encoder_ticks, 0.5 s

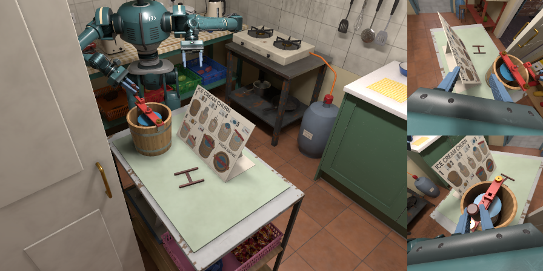R joints 73 34 -68 89 -84 55 -26, 562 -20 1126, 25 74 -63, 95 -31 0, 21. L joints 98 72 -84 133 -122 74 64, 480 263 1199, 76 -1 -65, -1 -100 0, 67. Torso joints 491. Base. Camera 1768 207 1835, -76 6 -64, 9 100 0
2882,2437,1280,3058,1091,2671,1754,21,3166,2865,1094,3557,657,2892,2777,67,491,0,0,2048

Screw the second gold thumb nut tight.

2881,2400,1256,3046,1048,2647,1802,1,3167,2865,1094,3557,657,2893,2777,67,491,0,0,2048
